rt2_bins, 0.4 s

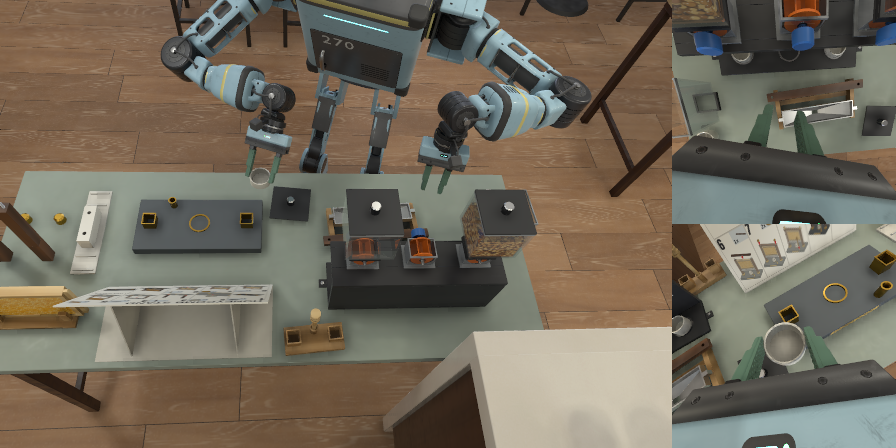R 505 -140 146, 73 0 -68, 0 -100 0, 55. L 455 301 244, 30 3 -95, 5 -100 -2, 31. Base. Camera 1207 191 1210, -50 -8 -86, -29 95 8

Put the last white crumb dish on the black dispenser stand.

0 128 128 128 128 128 128 144 128 128 128 128 128 128 184 137 160 152
